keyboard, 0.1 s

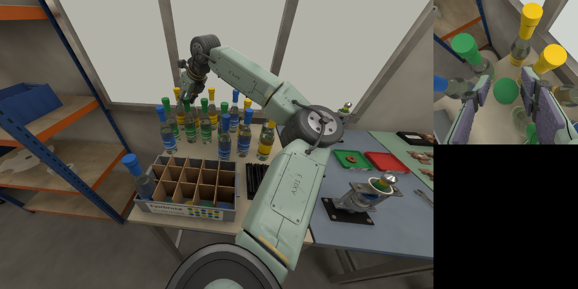R -137 279 596, -43 82 38, 67 0 75, 46. Base. Head 6 42. Camera 507, 0 67 74, 100 0 0

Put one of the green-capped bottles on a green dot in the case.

> f2
